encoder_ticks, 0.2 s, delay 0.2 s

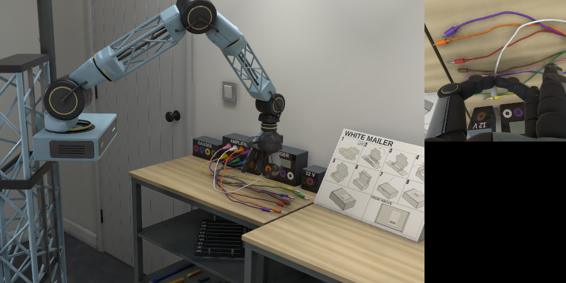R joints 0 52 24 95 -31 41 -83, 738 196 84, -2 -3 -100, -53 84 -1, 0, tips 0 -12 158, 30 108 171, 0 8 160, -30 94 176. Torso joints 655. Base. Camera 548 -1797 757, -1 97 -26, 100 1 1
2048,2639,2319,3127,1698,2518,1108,0,0,-12,158,30,108,171,0,8,160,-30,94,176,655,0,0,2048

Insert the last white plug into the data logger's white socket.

2004,2711,2350,3001,1653,2578,985,0,0,2,148,30,108,171,0,-15,144,-30,94,176,655,0,0,2048
